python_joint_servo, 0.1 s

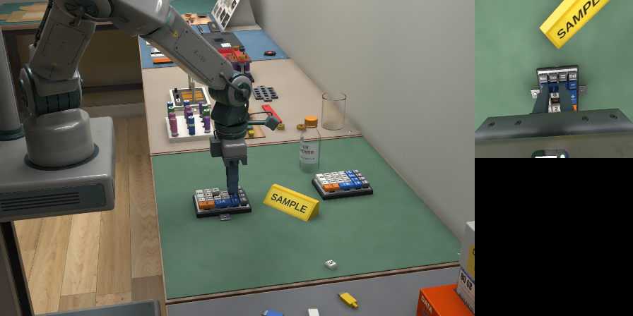R joints -109 -46 -120 126 -60 46 30, 427 -153 45, 0 0 -100, -1 -100 0, 16. Torso joints 479. Base. Camera 249 -1245 652, 15 88 -44, 98 -18 -2
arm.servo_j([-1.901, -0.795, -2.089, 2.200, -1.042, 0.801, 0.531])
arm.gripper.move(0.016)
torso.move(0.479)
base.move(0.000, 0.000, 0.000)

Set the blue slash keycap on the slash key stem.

arm.servo_j([-1.900, -0.794, -2.088, 2.202, -1.043, 0.800, 0.531])
arm.gripper.move(0.011)
